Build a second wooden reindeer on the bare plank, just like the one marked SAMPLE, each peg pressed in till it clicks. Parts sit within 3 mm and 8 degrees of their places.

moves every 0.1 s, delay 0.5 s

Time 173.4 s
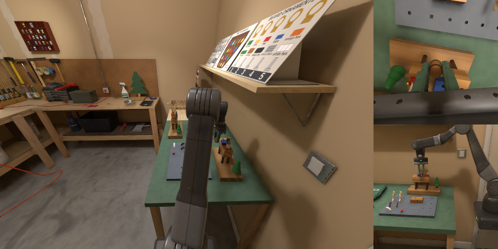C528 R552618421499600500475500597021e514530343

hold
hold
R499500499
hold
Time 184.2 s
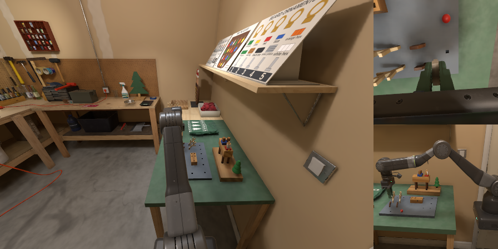C528 R485641460499600495400499499011e483560373

R550488487
R550488487501501500500
R550489488
R550490488501500499500
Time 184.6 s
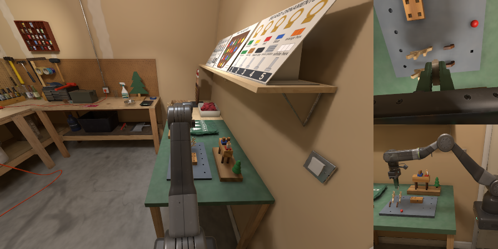C528 R505632455500600496400500500011e494552368

R551489488501500499500
R550489487
R549490488501501500500
R546492489
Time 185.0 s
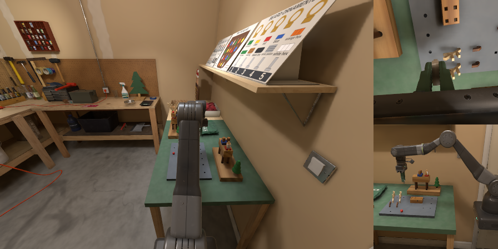C528 R527627450499600497400499501011e504547364

R541493489
R529497492501500499500
R517500495
R506500497
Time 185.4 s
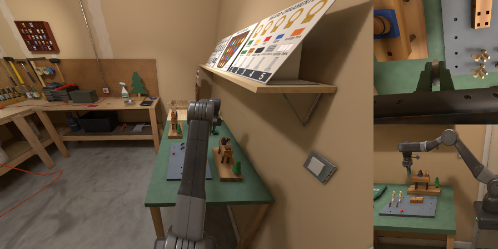C528 R549623445500600499400500501011e515546362

hold
hold
hold
hold
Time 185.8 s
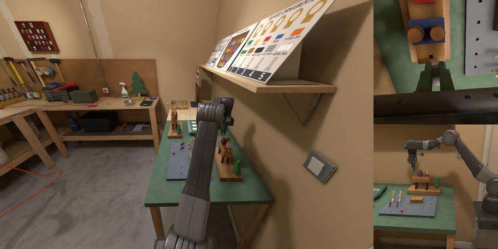C528 R567620441499600500400499501011e523547360

hold
R498499499
R497499499
hold
R499499499
hold
R499500499
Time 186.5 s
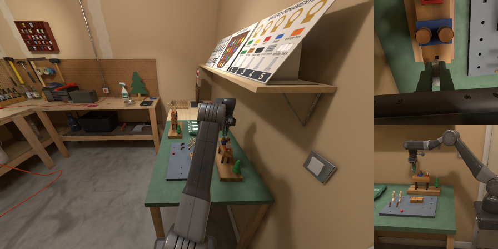C528 R569620440500600500400500501011e524547360

R499502499
R499505499500501500500
R499508499
R499509499
R499508499
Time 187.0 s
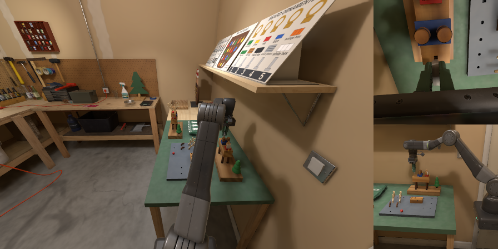C528 R568621440500600500400500501011e524547360

R499507499
R499506499
R499507499
R499506499
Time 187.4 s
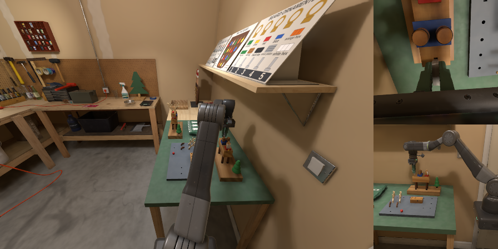C528 R568624440500600500400500502011e524548361

R499506499
R499509499
R499510499
R499511499500500501500
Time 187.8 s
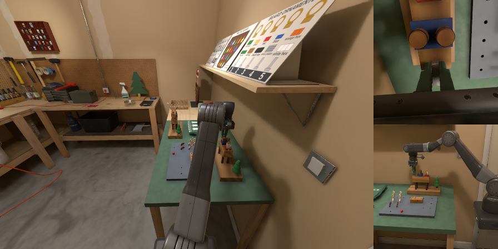C528 R568627440500600500400500502011e524548361

hold
R499510498
hold
R499509498
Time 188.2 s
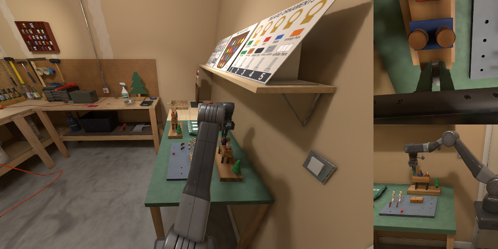C527 R569628441500600501400500502011e524549362

R499505498
R499500498499500501510
R499499498499500501509
hold
R499499498499500500500
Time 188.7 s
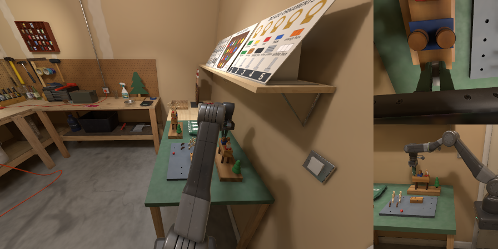C527 R569628441500600502400500502011e524548362

hold
hold
hold
hold
